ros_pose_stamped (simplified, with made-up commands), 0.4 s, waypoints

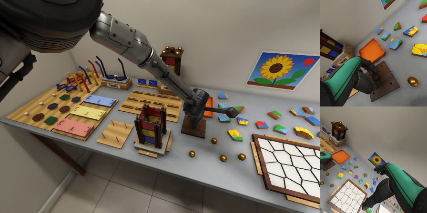R 408 -364 418, 1 0 -100, 100 -1 1, 96, tips 15 -12 123, 21 106 124, 4 106 125, -13 107 122, -28 104 102. L 536 -71 31, 0 0 -100, -99 16 0, 24, tips 15 -27 124, 24 -67 125, 6 -65 125, -10 -40 66, -22 -39 59. Base. Head 9 33. Camera 162 13 460, 72 13 -68, 15 -99 -3
right_pose: {position: {x: 0.4085, y: -0.3638, z: 0.4178}, orientation: {x: 0.710, y: 0.704, z: 0.002, w: 0.002}}
right_gripper: {position: 0.0960}
right_thumb: {thumb_x: 0.0149, thumb_y: -0.0120, thumb_z: 0.1231}
right_index: {index_x: 0.0211, index_y: 0.1057, index_z: 0.1242}
right_middle: {middle_x: 0.0039, middle_y: 0.1063, middle_z: 0.1253}
right_ring: {ring_x: -0.0125, ring_y: 0.1067, ring_z: 0.1216}
right_little: {little_x: -0.0281, little_y: 0.1044, little_z: 0.1022}
left_pose: {position: {x: 0.5359, y: -0.0709, z: 0.0311}, orientation: {x: -0.646, y: 0.763, z: 0.001, w: 0.001}}
left_gripper: {position: 0.0242}
left_thumb: {thumb_x: 0.0154, thumb_y: -0.0268, thumb_z: 0.1244}
left_index: {index_x: 0.0237, index_y: -0.0667, index_z: 0.1251}
left_middle: {middle_x: 0.0063, middle_y: -0.0654, middle_z: 0.1252}
left_ring: {ring_x: -0.0099, ring_y: -0.0404, ring_z: 0.0659}
left_little: {little_x: -0.0216, little_y: -0.0386, little_z: 0.0591}
base: {forward: 0.0000, left: 0.0000, turn_left: 0.000}
head: {pan: 0.151, tilt: 0.581}

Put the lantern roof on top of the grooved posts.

right_pose: {position: {x: 0.4082, y: -0.3638, z: 0.4179}, orientation: {x: 0.710, y: 0.704, z: 0.002, w: 0.002}}
left_pose: {position: {x: 0.5351, y: -0.0711, z: 0.0307}, orientation: {x: -0.646, y: 0.763, z: 0.002, w: 0.002}}
left_gripper: {position: 0.0163}
left_thumb: {thumb_x: 0.0154, thumb_y: -0.0277, thumb_z: 0.1244}
left_index: {index_x: 0.0237, index_y: -0.0603, index_z: 0.1251}
left_middle: {middle_x: 0.0063, middle_y: -0.0606, middle_z: 0.1253}
left_ring: {ring_x: -0.0100, ring_y: -0.0405, ring_z: 0.0658}
left_little: {little_x: -0.0213, little_y: -0.0386, little_z: 0.0591}
base: {forward: 0.0001, left: 0.0000, turn_left: 0.000}
